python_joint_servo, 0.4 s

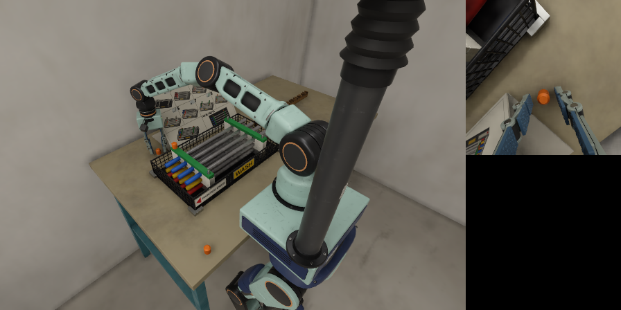R joints 7 75 35 48 -38 65 51, 698 77 31, 0 0 -100, 49 87 0, 44. Torso joints 398. Base. Camera -178 450 752, 55 -52 -65, -70 -71 -1
arm.servo_j([0.119, 1.317, 0.608, 0.845, -0.660, 1.130, 0.889])
arm.gripper.move(0.044)
torso.move(0.398)
base.move(0.000, 0.000, 0.000)

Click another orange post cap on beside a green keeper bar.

arm.servo_j([0.117, 1.325, 0.605, 0.843, -0.660, 1.123, 0.888])
